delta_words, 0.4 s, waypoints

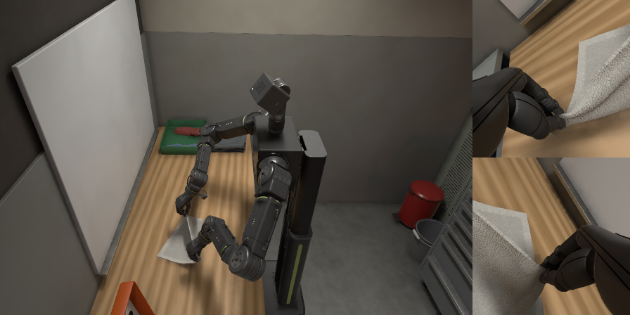R -222 1123 1070, 6 100 3, -89 6 -45, 0, tips 12 33 105, 18 43 106, 3 46 108, -11 39 102, -24 40 92. L -151 1160 860, 7 100 3, 96 -7 28, 0, tips 13 -27 105, 18 -40 105, 3 -39 106, -11 -38 102, -23 -40 92. Base. Camera 1254, 1 59 81, 100 -2 0

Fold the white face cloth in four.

R down 1 tipaway 0t507540474i496476486m501484491r500500500l500501500 L up 1 away 1 tipaway 0t505461477i496522487m502513492r500500500l500500500 B500500500
